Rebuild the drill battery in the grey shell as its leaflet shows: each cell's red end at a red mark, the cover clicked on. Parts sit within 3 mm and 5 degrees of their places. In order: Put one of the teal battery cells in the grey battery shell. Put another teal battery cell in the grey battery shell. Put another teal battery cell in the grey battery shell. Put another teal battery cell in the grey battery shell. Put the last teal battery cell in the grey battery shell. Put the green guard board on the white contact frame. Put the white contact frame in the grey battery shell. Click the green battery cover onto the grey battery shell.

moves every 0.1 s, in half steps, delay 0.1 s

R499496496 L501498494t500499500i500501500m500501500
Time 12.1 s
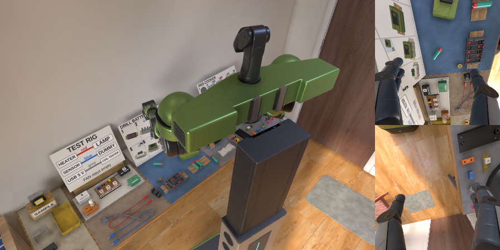C542 R642811588500600500450500587126t500425646i512574647m488574647e607724526 L449800542500600500550500413126t500575645i512426647m488426647e466713480

R485498488503498501500 L493512486503506501500t500491500i500509500m500509500
R466498474506494498500 L480534473507516503500t500488500i500512500m500512500
R438500457512490499500 L464562449511530502500t500489500i500511500m500511500
R415496441513486498500 L454580427515542504500t500489500i500511500m500511500
R398496429516482499500 L452588402513548506500t500489500i500511500m500511500
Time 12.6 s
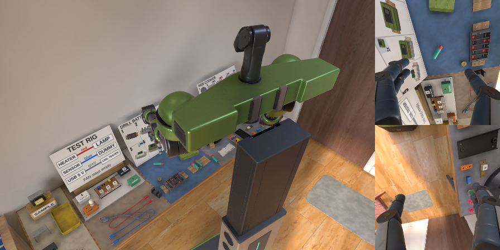C542 R633812583500600505446496584126t500425646i512574647m488574647e600737512 L444809536499600505537505407105t500561646i512440647m488440647e466721472

R387498424519480500500 L455586386512552507500t500489500i500511500m500511500
R386500422519480500500 L464574373507552507500t500489500i500511500m500511500
R384502423519480500500 L473560362503552508500t500499500i500501500m500501500
R389502427519482500500 L483544358498550508500t500493500i500505500m500505500
R398502433517482501500 L489530361494546506500t500497500
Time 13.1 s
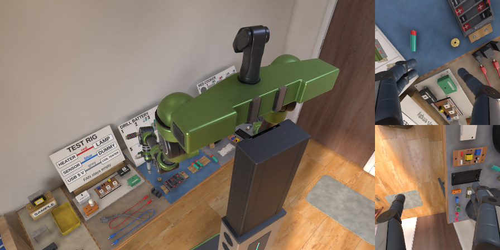C542 R608812567500598519434486573126t500425646i512574647m488574647e588750483 L436825508498599511498511401082t500550646i512451647m488451647e472743445

R415500444516486502500 L496518378492536506500
R435500457511488502500 L499508405493526504500t500496500i500504500m500504500
R460500472507492500500 L501504440495516503500t500487498i500510499m500510499
Lt500496500i500503500m500503500
L501500490t500503500i500499500m500499500
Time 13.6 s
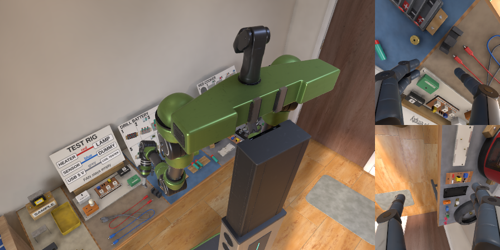C542 R595812559499596527428480566126t500425646i512574647m488574647e585752469 L435828489498600507478507403063t500539645i512460647m488460647e479749428

hold
R501500497 Lt500504500i500497500m500497500
hold
hold
hold
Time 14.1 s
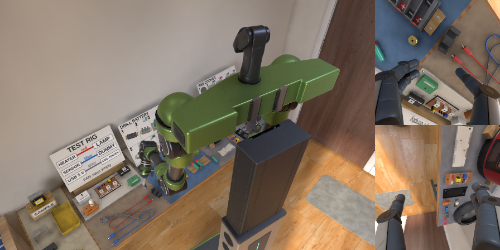C542 R595812559498596527428480566126t500425646i512574647m488574647e585752469 L435828489497600507478506403072t500545646i512457647m488457647e479749428

hold
hold
B502497501
B508491504
B516482509
B524473513
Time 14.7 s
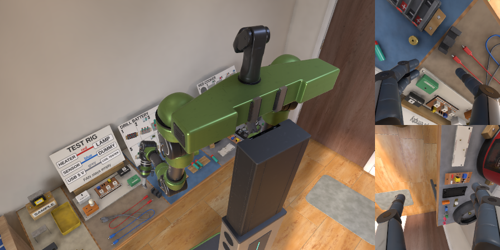C542 R594811561498596527427480566126t500425646i512574647m488574647e586752474 L435827490497600507479507402072t500545646i512456647m488456647e480749432

B531465517
R504506509 B537459520
B541454522
B544451524
B545450525
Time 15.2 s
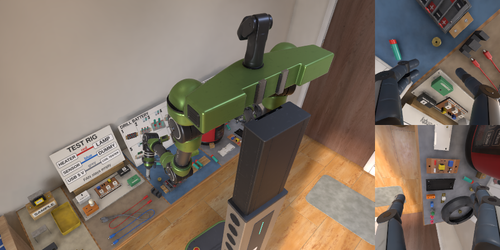C542 R592812591496596527423480561126t500425646i512574647m488574647e591752505 L439828510497600507486506401072t500545646i512456647m488456647e488749455

B544451524
B542453523
B539457521
B534462518
B527469515
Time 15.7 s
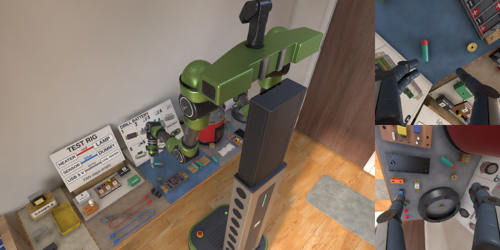C542 R587812627494596526418480554126t500425646i512574647m488574647e593752539 L441828532496600506494506400072t500545646i512456647m488456647e495749480

B520477511
B512486507
hold
hold
hold
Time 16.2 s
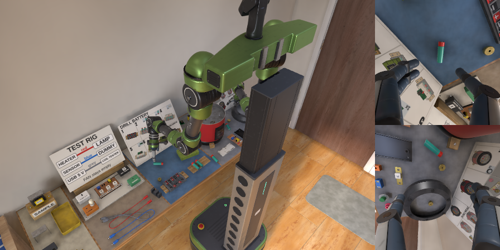C542 R585812638493596526417480552126t500425646i512574647m488574647e593752547 L442828540496600506497506400072t500545646i512456647m488456647e496749487

hold
hold
hold
hold
hold
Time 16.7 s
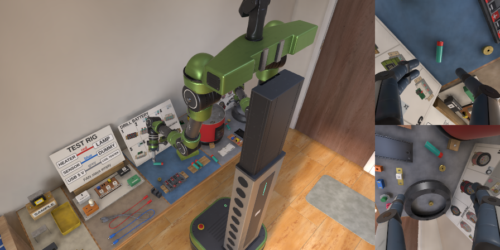C542 R585812638493596526417480552126t500425646i512574647m488574647e593752548 L441828539496600506497506400072t500545646i512456647m488456647e496749488

hold
hold
hold
hold
Rt500501500i500499500m500499500 L501526497495498496500t500498500i500502500m500502500
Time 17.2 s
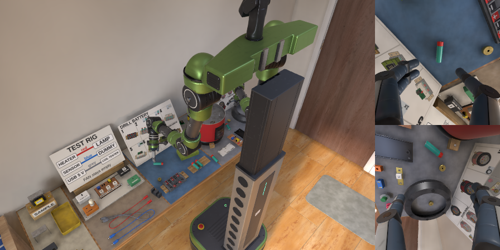C542 R585812638493596526417480552126t500425646i512574647m488574647e593752548 L441828539496600506497506400072t500545646i512456647m488456647e496749488

Rt500510500i500490500m500490500 L499552496491496494500t500490500i500510500m500510500
Rt500512500i500488500m500488500 L498566494488494493500t500488500i500512500m500512500
Rt500511500i500489500m500489500 L499558496492496496500t500488500i500512500m500512500
Rt500501500i500499500m500499500 L499536496t500488500i500512500m500512500
Rt500509501i500493501m500493501 L502516496t500488500i500512500m500512500
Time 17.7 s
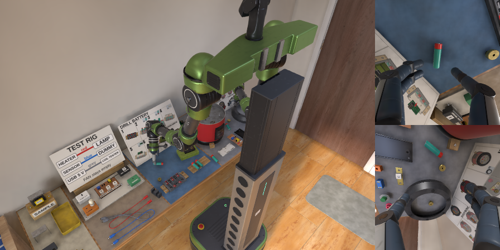C542 R585812638493596526417480552107t500437646i512561647m488561647e593752548 L441838539500600500500500400048t500533646i512468647m488468647e490746495

Rt500502500i500499500m500499500 L502504496500500500500t500494499i500505499m500505499
Rt500511501i500492501m500492501 Lt500497500i500503500m500503500
Rt500499499i500500499m500500499 Lt500495499i500504499m500504499
Rt500505500i500497500m500497500 Lt500488496i500510498m500510498
Rt500496499i500503499m500503499 Lt500497500i500502500m500502500
